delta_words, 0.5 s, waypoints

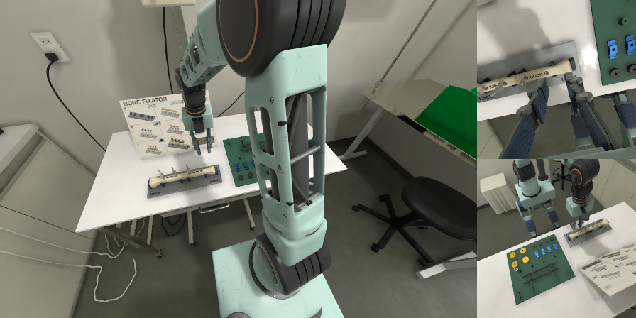R -145 477 458, -3 100 0, 97 3 25, 29. Base. Camera 1421, 0 76 64, 100 0 0

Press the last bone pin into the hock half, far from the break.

R right 173 down 15 away 71 tipright 1 B500500500
